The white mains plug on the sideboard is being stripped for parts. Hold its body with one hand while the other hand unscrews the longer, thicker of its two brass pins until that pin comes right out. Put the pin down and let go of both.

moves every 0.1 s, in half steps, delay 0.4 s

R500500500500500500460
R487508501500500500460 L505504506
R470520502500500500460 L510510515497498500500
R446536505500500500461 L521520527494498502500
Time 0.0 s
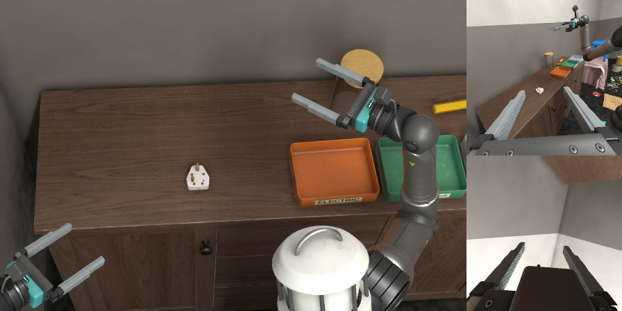C561 R545805464417509555446510416080e608865417 L444833391568528568570502429080e444844303

R425552505 L529528536493496504500
R413562507 L533532543494496502500
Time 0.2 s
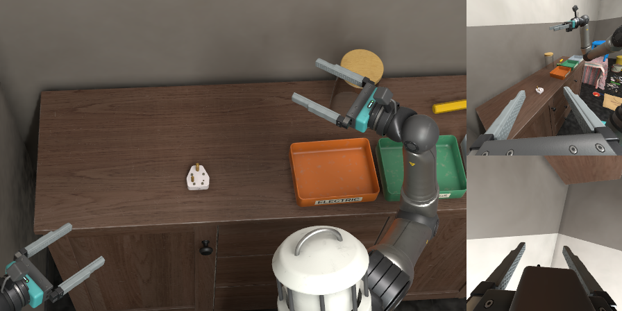C561 R545805464417509555446510416074e608865417 L444833391568528568570502429080e444844303

R413566507 L533534543494496502500
R419568507497500500500 L534534542494494502500
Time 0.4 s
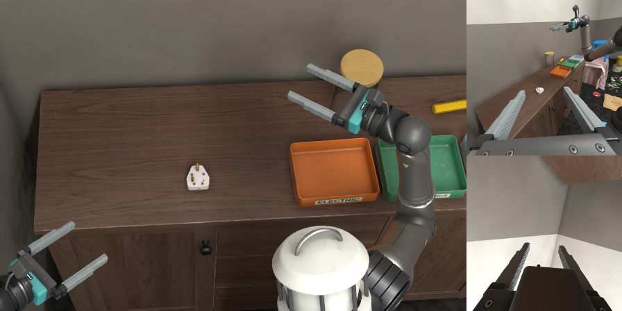C561 R541808465417509555446510416056e607866416 L446835393567529568571501430080e444845304

R425568505493502501500 L534534542494494502500
R439562503474504501500 L534534542494494502500
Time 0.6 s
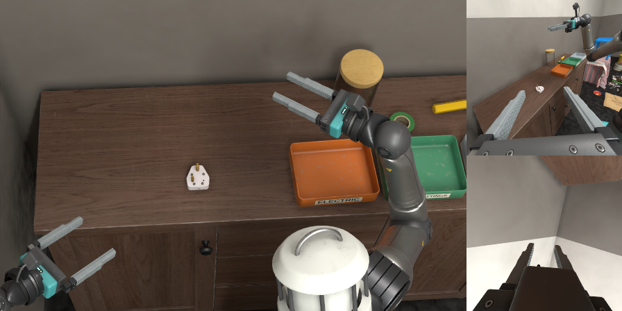C561 R532814465417509555446510416038e605869415 L449838397566532568572501431080e445846305

R454552503452506500500 L534534542494494502500
R467546502439512500500 L536532541496494501500
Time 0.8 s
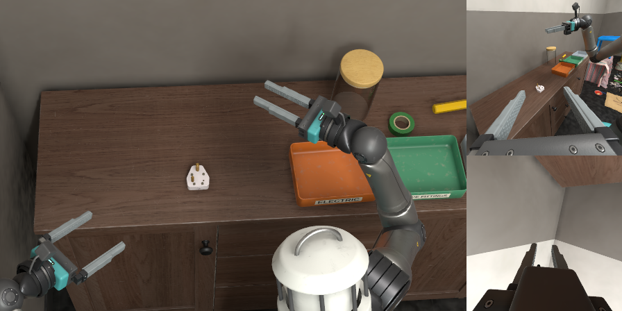C561 R522821467417509555446510416030e602872413 L453842402564534568573500432080e446848307

R472546501436516500500 L536534541497494503500
R472546501436520500500 L534534542497492503500
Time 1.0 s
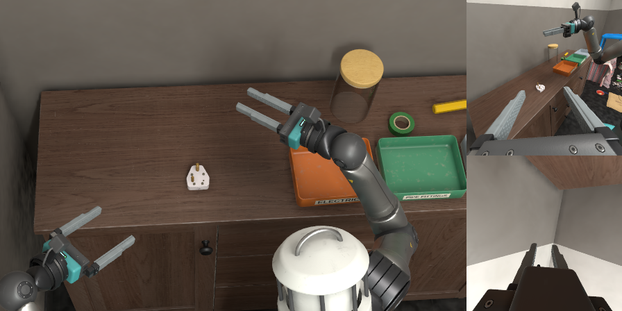C561 R514828467417511555445506416030e599876411 L457845406563536569574499433080e446850308

R472546501436522500500 L534534542498492501500
R473546500438524499500 L536534541497492500500
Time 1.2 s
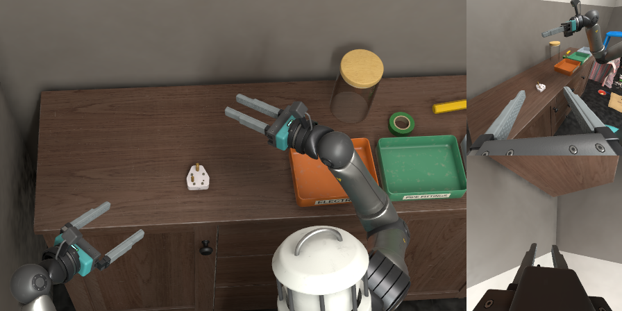C561 R510833467419522554443489419030e595875414 L461849411561538570576498435080e447851310

R475546498439528497500 L536534541497492500500
R477546499441532496500e450478522 L536534541498490501500
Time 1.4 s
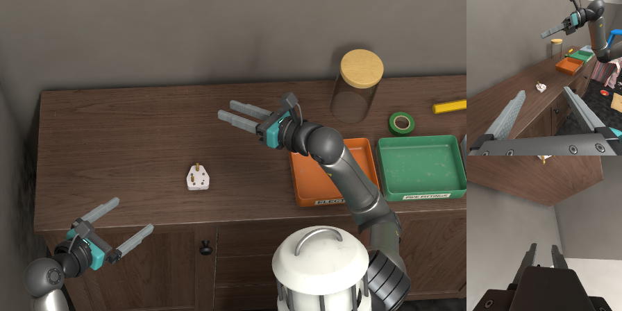C561 R507839468422535552438470427030e590874417 L464852415559539571577498437080e448853312

R479548497444536493500e474466528 L533534540498490501500
R482548497447538494500e488458532 L533534540498490501500
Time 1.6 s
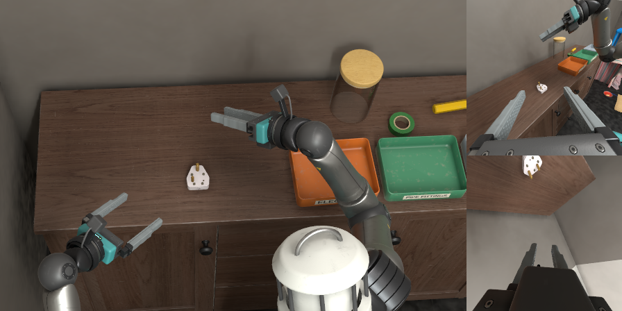C561 R504844468426547549432455442030e585872421 L468856420557540572579498439080e450855314

R483550499448542492500e489456530 L533536540498490501500
R485550498450544491500e487456527 L533536540498488501500
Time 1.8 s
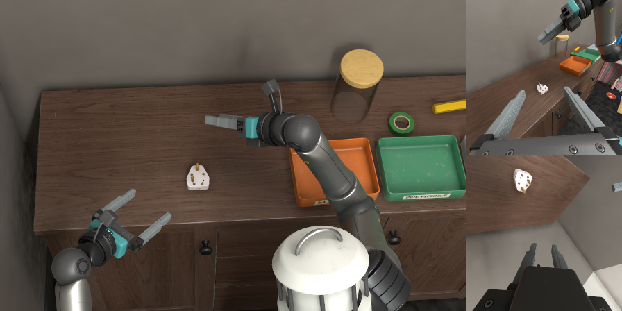C561 R501848468432558545427444461030e579870423 L472860424554541573581497442080e451857316

R487548498451546490500e483458523 L531536542500488500500
R489550496455548489500e477462520 L530538540500488500500
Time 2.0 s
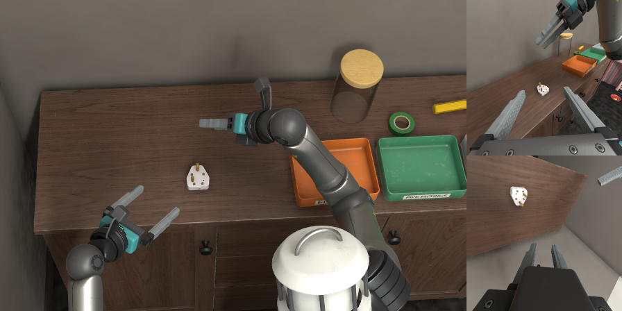C561 R499854467440568541421441483030e575867426 L476863428551542575583497445080e453858318

R489550496458548486500e475464517 L529540539498486501500
R493550495460550485500e471464515 L527542537498486501500
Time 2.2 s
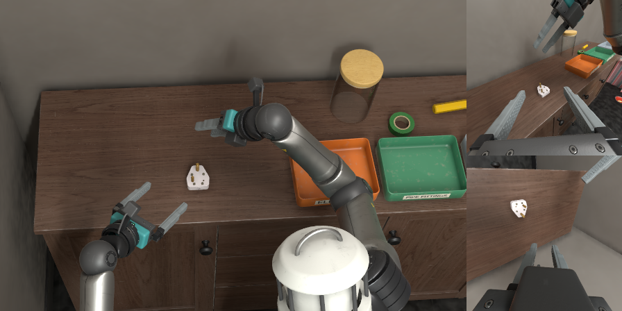C561 R497859467448578536419442507030e574862430 L479867433548542577585497448080e454860321

R496550495464554483500e468464512 L526542539498486501500
R496550495467556481500e467462511 L524546537497486503500
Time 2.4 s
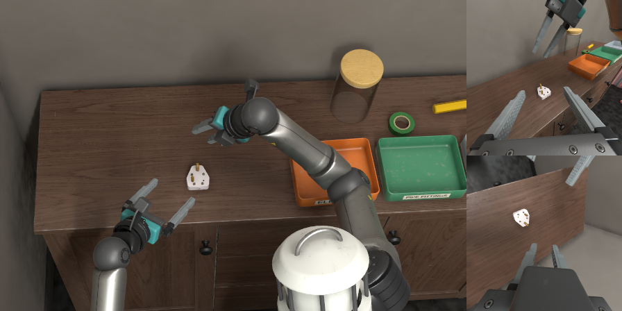C561 R496864467457585529420449531030e572857432 L483871437545542579587497452080e457862324

R499548496470556478500e459470504 L522548534497486503500
R502544496476552479500e457478500 L518548530498486504500e540528521
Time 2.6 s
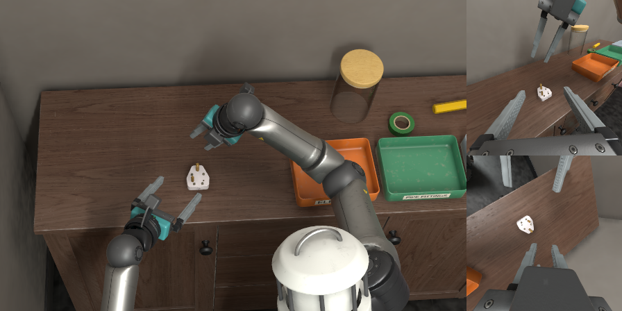C561 R495870467467591523425459552030e569853434 L486875441540543581590498456080e459864326

R502540496480544480500e459486496 L515542524498488504500e547534517
R503530497486534483500 L512534516497492503500e543530513
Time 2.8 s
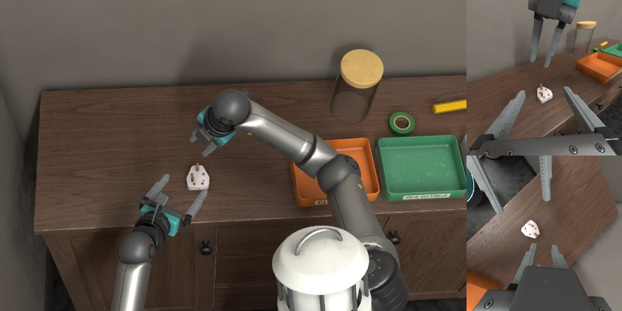C561 R494875466477596516435472571030e566850435 L489880446536544582592498461080e462866329

R503522497489526488500 L506526513498494501500e532522509
R502514499495516494500 L504516507498496501500e519512507
